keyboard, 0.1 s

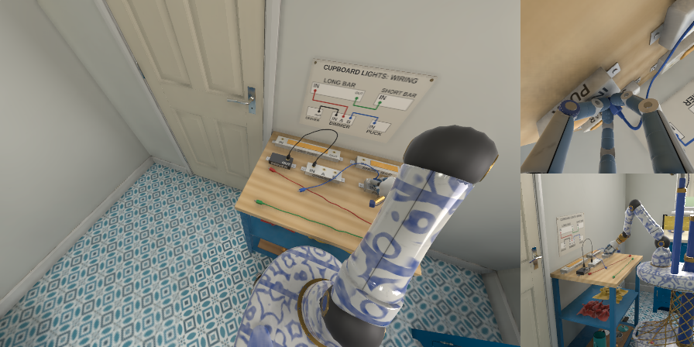R 496 622 413, 6 69 72, -11 -72 69, 5, tips 0 -4 142, 13 7 145, -10 7 144. Base. Camera 660, 0 80 60, 100 0 0

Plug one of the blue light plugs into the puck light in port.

> a1 w2
